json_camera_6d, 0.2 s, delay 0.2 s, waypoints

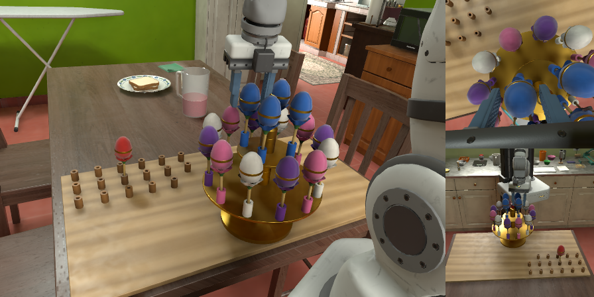R 53 -97 652, -9 79 60, 97 -7 24, 52. Base. Camera 535, 7 -87 -49
{"arm": {"position": [0.053, -0.097, 0.652], "rotation": [-0.231, -0.607, 0.761, 0.968, -0.067, 0.240], "gripper": 0.052}, "base": [0.000, 0.000, 0.000]}

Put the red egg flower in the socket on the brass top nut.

{"arm": {"position": [0.054, -0.105, 0.647], "rotation": [-0.231, -0.606, 0.761, 0.968, -0.067, 0.240], "gripper": 0.052}, "base": [0.000, 0.000, 0.000]}
